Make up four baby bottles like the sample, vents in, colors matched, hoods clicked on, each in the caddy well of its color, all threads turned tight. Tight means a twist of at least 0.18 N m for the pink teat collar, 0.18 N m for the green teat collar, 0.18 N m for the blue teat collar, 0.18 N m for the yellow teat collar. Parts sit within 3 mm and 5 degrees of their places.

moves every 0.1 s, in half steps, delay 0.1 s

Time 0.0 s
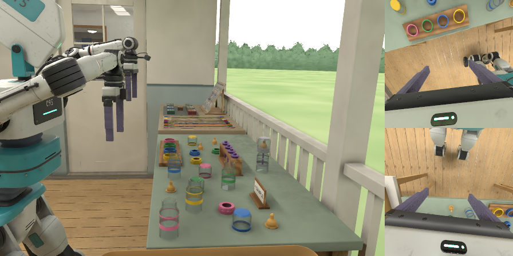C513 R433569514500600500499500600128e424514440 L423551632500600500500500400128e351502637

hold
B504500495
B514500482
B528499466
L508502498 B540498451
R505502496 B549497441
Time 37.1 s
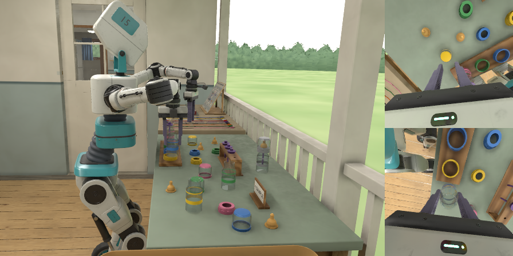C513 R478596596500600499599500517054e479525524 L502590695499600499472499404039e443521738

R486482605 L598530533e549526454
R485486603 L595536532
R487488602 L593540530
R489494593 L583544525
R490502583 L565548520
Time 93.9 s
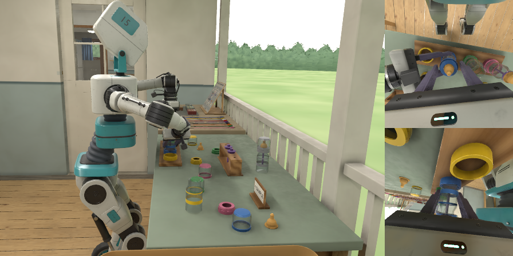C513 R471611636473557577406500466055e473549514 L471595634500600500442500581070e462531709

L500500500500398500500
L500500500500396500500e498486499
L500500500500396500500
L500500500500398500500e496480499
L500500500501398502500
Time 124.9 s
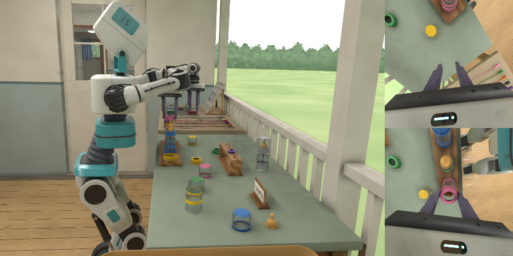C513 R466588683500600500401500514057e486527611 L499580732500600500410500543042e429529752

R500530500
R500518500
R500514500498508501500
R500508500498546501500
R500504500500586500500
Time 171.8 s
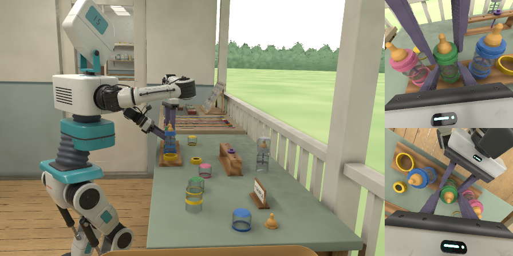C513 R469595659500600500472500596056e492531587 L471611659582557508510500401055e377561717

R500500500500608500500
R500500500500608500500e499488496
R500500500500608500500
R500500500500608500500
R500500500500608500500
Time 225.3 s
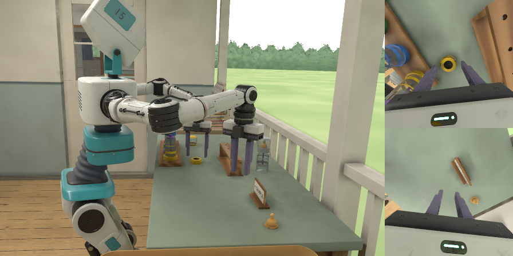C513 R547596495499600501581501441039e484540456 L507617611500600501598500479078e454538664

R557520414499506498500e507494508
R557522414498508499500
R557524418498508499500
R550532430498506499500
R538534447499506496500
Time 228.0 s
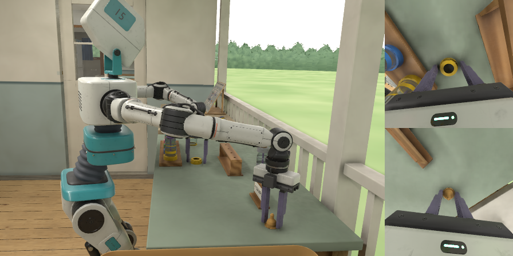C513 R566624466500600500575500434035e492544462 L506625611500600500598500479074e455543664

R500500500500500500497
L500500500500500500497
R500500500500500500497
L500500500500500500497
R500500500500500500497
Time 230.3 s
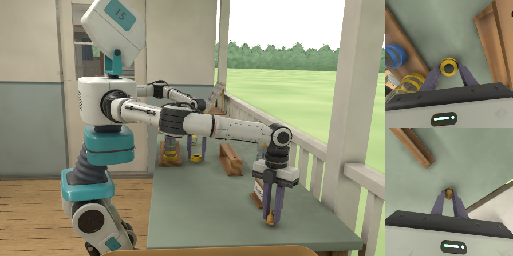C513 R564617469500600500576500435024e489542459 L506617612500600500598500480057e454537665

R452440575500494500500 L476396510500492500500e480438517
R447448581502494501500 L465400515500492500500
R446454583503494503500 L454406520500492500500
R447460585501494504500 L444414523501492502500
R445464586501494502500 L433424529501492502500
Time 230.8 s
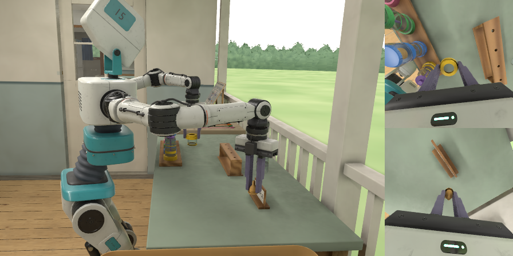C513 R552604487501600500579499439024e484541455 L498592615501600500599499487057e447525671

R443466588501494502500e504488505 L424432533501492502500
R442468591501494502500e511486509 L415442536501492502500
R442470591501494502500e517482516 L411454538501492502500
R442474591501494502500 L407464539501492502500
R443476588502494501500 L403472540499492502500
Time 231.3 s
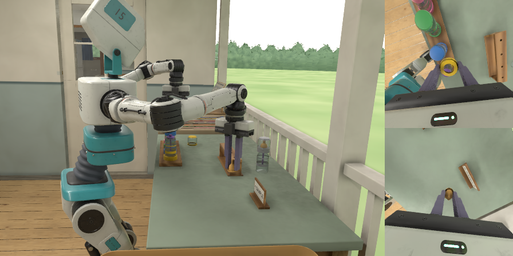C513 R535594514501600499582499443024e487537458 L475574625501600500600499496057e428516686

R443478588502492501500 L400480541499492502500
R442478591501492502500 L400488543501492502500
R442478591501494502500 L400498543501492502500
R442480591501494502500 L402506541501492504500e408516534
R442480591502494501500 L414514535499492504500e414520526
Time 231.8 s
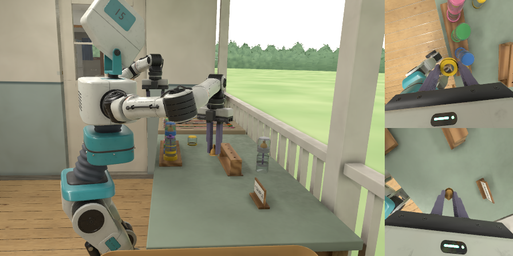C513 R520587538501600499586499449024e497531470 L448570636501600500600499503057e403518698

R444482590502494501500 L433520527499494502500
R444484590501494502500e535462575 L463516515
R442486591501494502500 L489506505
R442486591502494501500
R441486589502494501500
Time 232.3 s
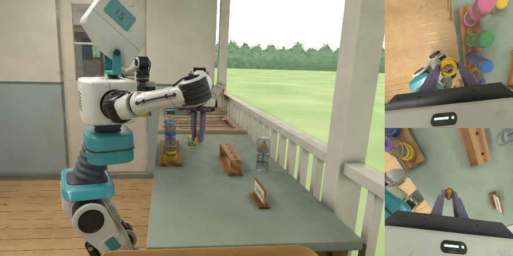C513 R504583563500600499589500454024e507522491 L436573641501600500600499506057e393522701

R442486591502494499500
R443488593502494499500e509468600
R442490591501494502500e501470600
R442492591501494502500
R442492591502494499500
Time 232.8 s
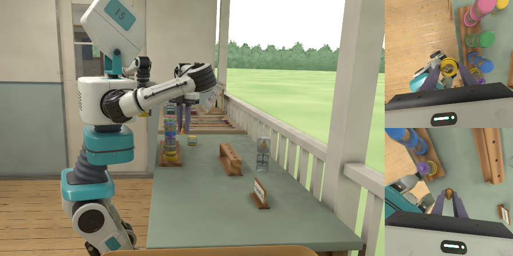C513 R488580588500600499591500459024e509514520 L436573641500600500600500506057e393522701

R443494588502494499500
R451502578502494501500
R460510562502494501500
R479522536
R493530512502500499500
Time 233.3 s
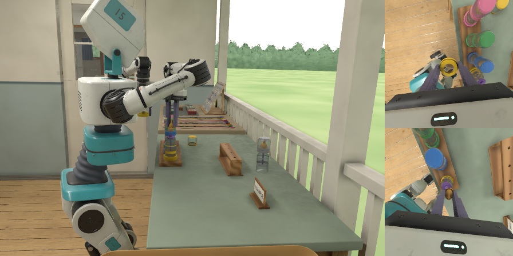C513 R474580608500600499593500464024e505513540 L436573641500600500600500506057e393522701

R500528500
R501520498
R500512500
R500504500
hold
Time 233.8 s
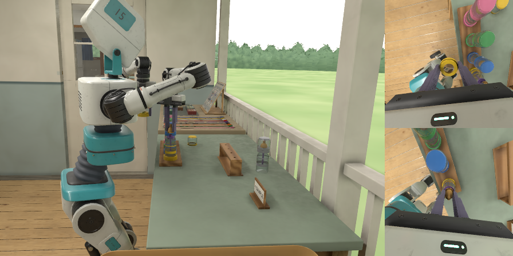C513 R474586609500600500593500464024e506516541 L436573641500600500600500506057e393522701

hold
R500514500
R500526500
R500526500
R500518500
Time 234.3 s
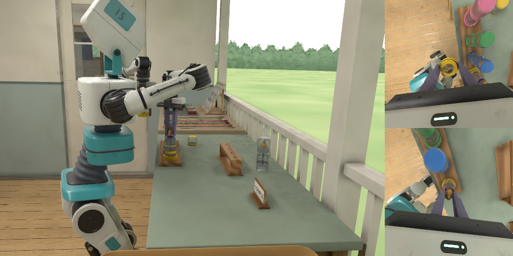C513 R474589609500600500593500464025e506517541 L436573641500600500600500506057e393522701

hold
R500510500500500500508
R500500500500500500508
hold
R500500500500500500508 L500500500
hold
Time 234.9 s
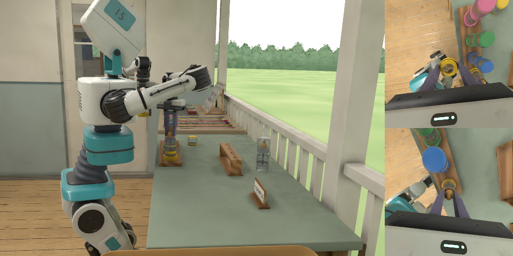C513 R474591609500600500593500464028e506518541 L436573641500600500600500506057e393522701

R500500500500500500508
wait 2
R500500500500500500513 L500500500500500500490
L500500500500500500490
L500500500500500500490
hold
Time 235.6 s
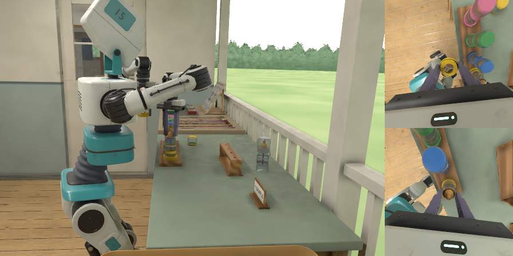C513 R474591609500600500593500464042e506518541 L436573641500600500600500506057e393522701

R500488500
R500466500
R500448500500500500536
R500438500
R500448500500524500500e486464494
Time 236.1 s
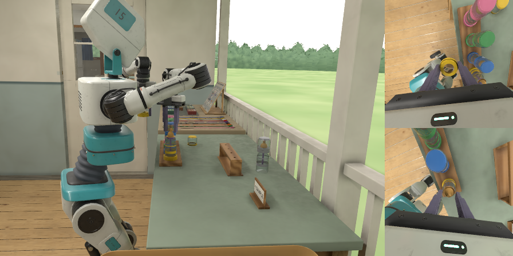C513 R474583609500600500593500464042e505514540 L436573641500600500600500506056e393522701

R500474500500568500500
R500496500500598500500
R502502499498606501500
R500500500498606501500
R501500502500608500500
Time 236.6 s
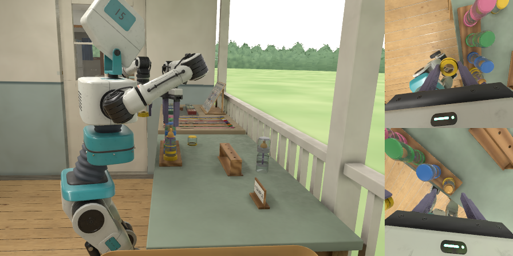C513 R475578609500600500544500410078e501505539 L436573641500600500600500506056e393522701

R500500500500608500500
R500500500500606500500
R505498503501586504500 L506494494
R514494506503548510500 L520484483
R528488508507522515500 L539480469
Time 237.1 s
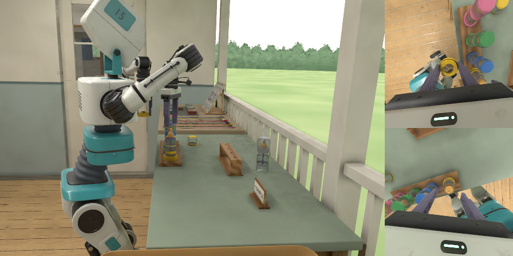C513 R475578609499600501461500408078e497499538 L436573641500600500600500507056e394522701

R538484507511518522500 L557480453
R542488500516520524500 L567486444
R540496486516520524500e529528431 L570490441
R528510477517520522500 L568494442
R513524473517522522500 L568496442
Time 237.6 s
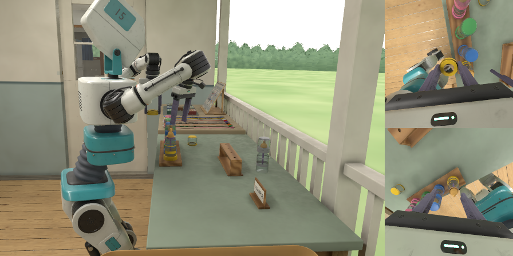C513 R485575609479597515441500419078e506507521 L453568627499600500600501507056e419512690

R502538472517522522500 L570500443
R495542476519520521500 L569504444e565484445
R490544482521520521500 L561510448
R487546485520522519500 L552516457
R486546490522522518500 L536524472
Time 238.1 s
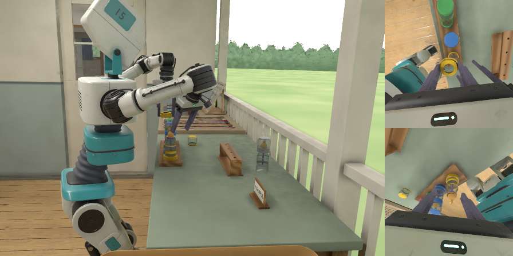C513 R484586602466586538426500433078e509521500 L471569612499600500600501507056e436509676

R485544492522522518500 L515530487
R485544492522520516500 L503530497
R486546494524520516500 L498524501
R486546494526522515500 L499516502
R486546494525522513500
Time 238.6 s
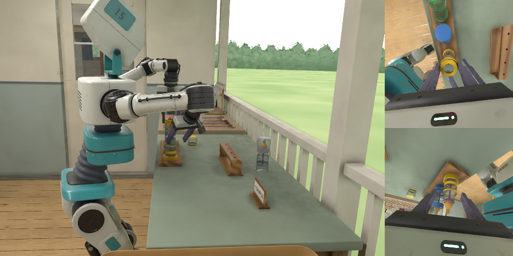C513 R480598600463569562414500449078e507536484 L474577609500600500600500506056e438512675

R483544512520518511500
R475542541512510507500 L500500500
R471536555505504503500
R477526547
R488514529
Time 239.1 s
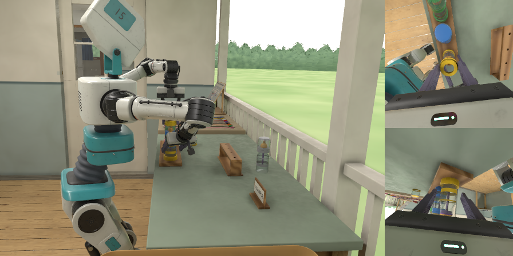C513 R474609608466557575409500459078e511540492 L474577609500600500600500507056e438512675

R497506511
hold
hold
hold
L500526500
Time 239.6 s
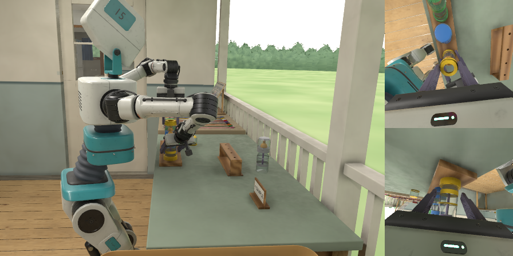C513 R473611611467558575409500460078e511539495 L474577609500600500600500506056e438512675

L500554500
L500564500
L502558499500498500500
L500546500
L500530500
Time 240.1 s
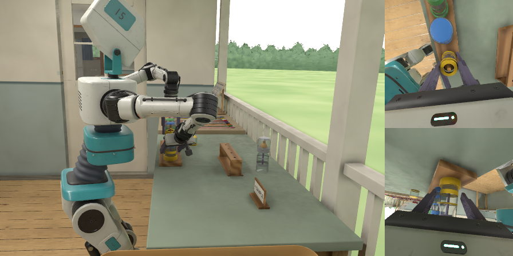C513 R473611611467558575409500460078e511539495 L474592609500600500600500507056e441519676

L500518500
L500512500500508500500e501500498
L500506500500544500500e502504499
L500504500500584500500
L498504501500602500500
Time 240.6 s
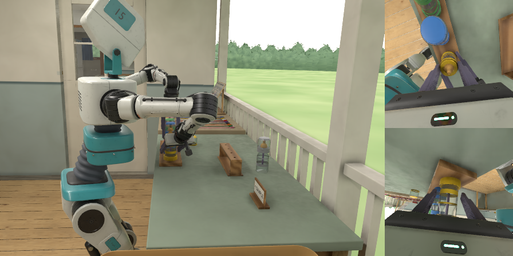C513 R473611611467558575409500460078e511539495 L474594609500600500597500475056e442521676

L498504501500606500500
L500504500500606500500
L500504500501606502500e504516501
L500504500501606502500
L498504501500606500500
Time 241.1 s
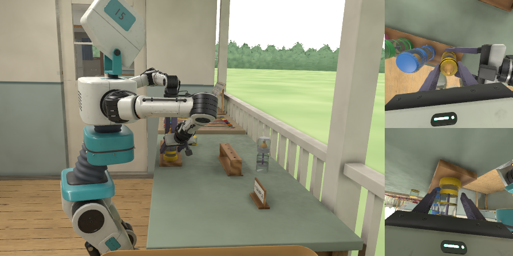C513 R473611611467558575409500460078e511539495 L475594609500600500532500405056e443527677

L498504501500606500500
L498504501500606500500e502514501
L499504502501606502500
L499504502501606502500
L501504502500606500500
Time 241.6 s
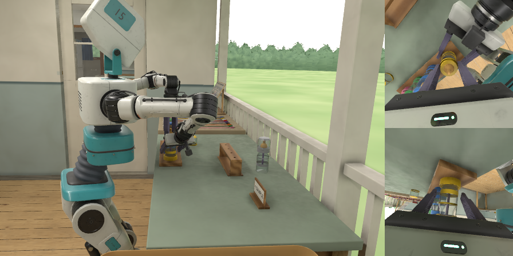C513 R473611611467558575409500460078e511539495 L474594609500600500439500421056e444531678

L501504502500606500500e504514499
L500504500502606499500
L500506500502606499500
L501504502500606500500
L501504502500606500500e501512502
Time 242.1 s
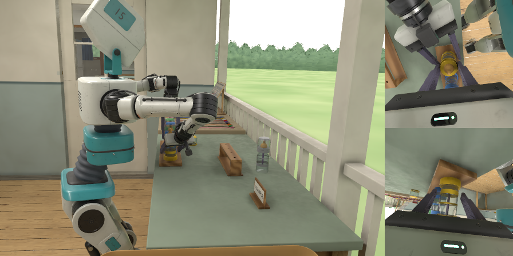C513 R473611611467558575409500460078e511539495 L474594609500600500400500508056e445535677

L501504502500606500500
L501504502500606500500
L502504501500606500500e502512499
L502504501500606500500
L502506499500606500500
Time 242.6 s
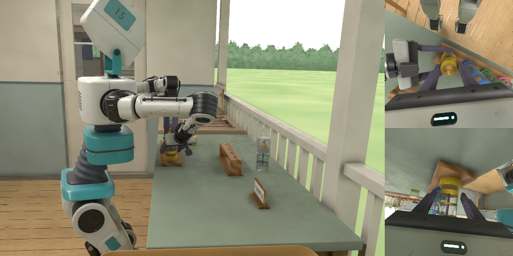C513 R473611611467558575409500460078e511539495 L474595609499600500453500588056e445538677

L500506500499606498500e500508500
L501506502499606498500
L502504501500606500500
L502504499500606500500
L502506499500598500500
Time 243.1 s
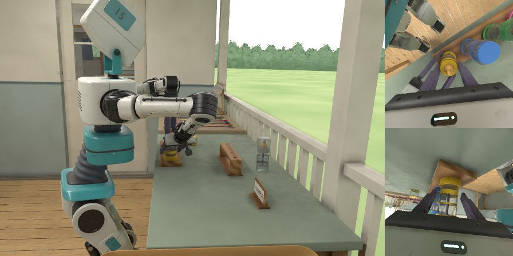C513 R473611611467558575409500460078e511539495 L474595609500600500548500588056e446541677

L500504500500562500500
L500504500500524500500
hold
hold
L500504500500500500514
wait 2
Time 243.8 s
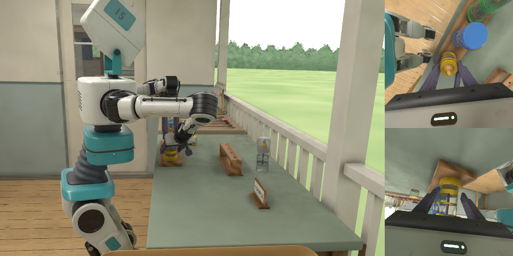C513 R473611611467558575409500460078e511539495 L474595609500600501570500571056e446541677

hold
L500502500498492501500
L500500500500454500500e497490503
Re500500500 L500498500500414500500
L500498500500396500500
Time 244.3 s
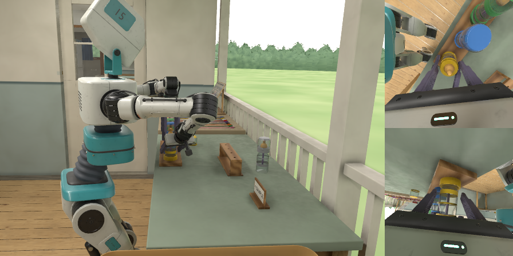C513 R473611611467558575409500460078e511539495 L474596609500600500551500586070e445540677

L500498500500392500500
L500502500500392500500
L500500500500392500500
L500500500500392500500
L500500500502392499500
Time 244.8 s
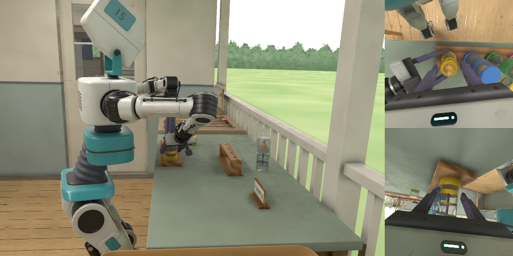C513 R473611611467558575409500460078e511539495 L474595609500600500454500589070e445538677

L500500500502394499500e498482501
L500498500500394500500
L501498502500392500500
L500500500500392500500
L500500500500392500500
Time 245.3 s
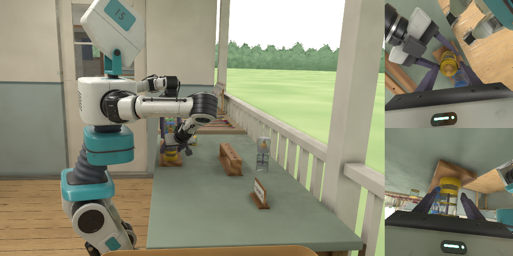C513 R473611611467558575409500460078e511539495 L474595609500600500402500517070e445535677

L500500500500392500500e496484501
L500500500500392500500
L500500500500392500500
L500498500500392500500
L500500500500392500500e496484501
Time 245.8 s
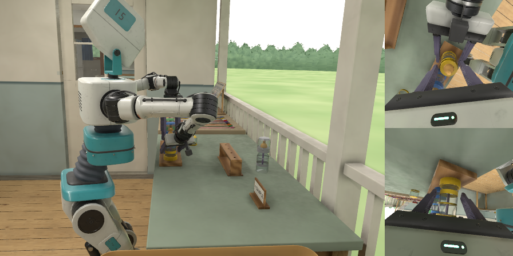C513 R473611611467558575409500459078e511539495 L474595609500600500442500418070e444531677

L500500500500394500500
L500500500500400500500
L500500500500438500500
L500500500500478500500
hold
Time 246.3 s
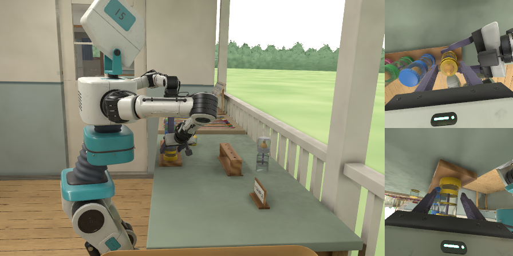C513 R473611611467558575409500460078e511539495 L474595609500600501517501401070e443528677

R500500500500500500460 L499500498500502500460
R500500500500500500460 L499500498500502500460
R500500500502500499460 L500500500500500500460
hold
hold
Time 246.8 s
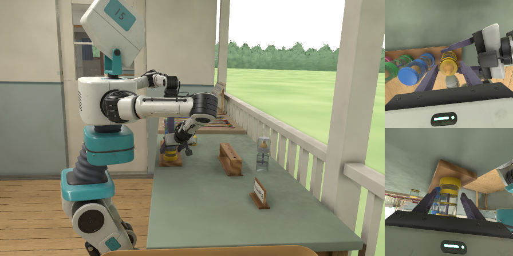C513 R473611611467557575409500460072e511539495 L474595609500600501517501401064e443528677

R500500500498500501460 L500500500500500500460
R500500500498500501490 L500500500500500500490
R500500500500500500490 L500500500500500500490
R500500500500500500490 L500500500500508500490
L500500500500544500500e500500500
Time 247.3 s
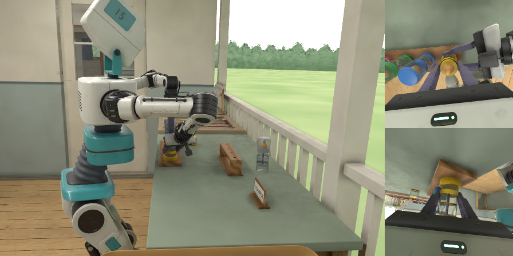C513 R473611611467557575409500460054e511539495 L474595609500600500516500401057e443529677

L500500500500580500500
L500500500500598500500
L500500500500602500500
L500500500500602500500e502508499
L500500500500600500500
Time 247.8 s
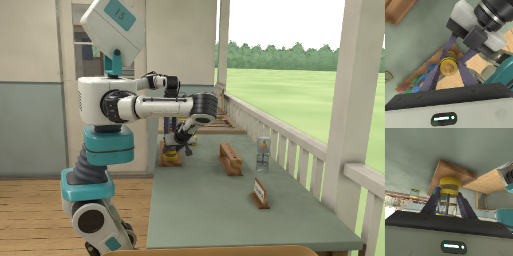C513 R473611611467557575409500460054e511539495 L474595609500600500441500419057e444532678

L499500498500600500500
L500500500500602500500
L500500500500602500500
L500500500500602500500
L500500500500602500500e502508499
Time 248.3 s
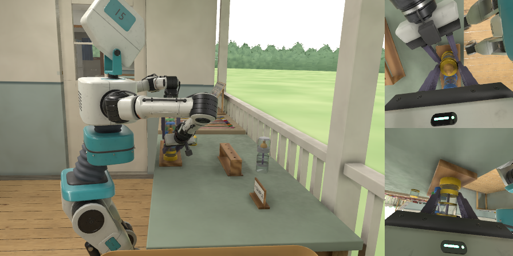C513 R473611611467557575409500460054e511539495 L474595609500600500400500502057e444536678

L499500498500602500500
L499500498500600500500
L500500500500600500500
L500500500501602502500e502508499
L500500500501602502500
